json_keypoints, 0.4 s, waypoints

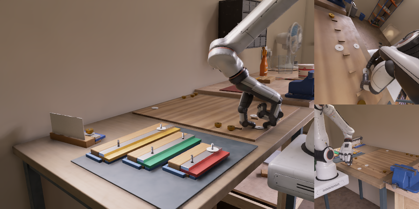R 295 0 7, 0 1 -100, -77 -64 0, 11, tips 24 43 155, 25 88 157, 9 63 90, -14 59 81, -31 59 73. Camera -38 858 317, 67 -71 -24, -73 -68 -4
{"arm": {"points": [295.1, -1.0, 127.5, 306.7, 9.9, 7.5, 282.7, -10.0, 7.4], "thumb": [24.4, 43.3, 154.8], "index": [24.9, 88.1, 156.5], "middle": [8.8, 63.5, 90.4], "ring": [-14.1, 59.0, 81.1], "little": [-31.1, 59.2, 73.3]}}

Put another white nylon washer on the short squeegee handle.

{"arm": {"points": [294.8, -1.3, 133.8, 302.1, 6.1, 13.8, 286.7, -6.6, 13.8], "thumb": [25.2, 49.4, 152.8], "index": [25.8, 82.1, 154.6], "middle": [8.8, 63.7, 89.4], "ring": [-15.1, 60.9, 79.5], "little": [-30.8, 59.5, 72.5]}}
